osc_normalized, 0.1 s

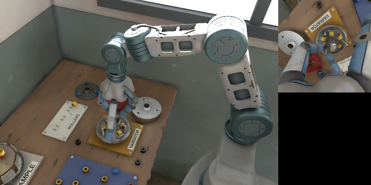R 476 -46 94, 0 0 -100, 92 39 0, 21, tips 0 -20 158, 124 0 138, 0 20 158, -124 0 138. Camera 130 449 764, 34 -64 -69, -86 -52 5

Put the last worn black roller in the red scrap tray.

[-0.001, 0.000, -0.061, 0.000, 0.000, 0.000, 0.74, 0.000, 0.000, 0.000, 0.000, 0.000, 0.000, 0.000, 0.000, 0.000, 0.000, 0.000, 0.000]
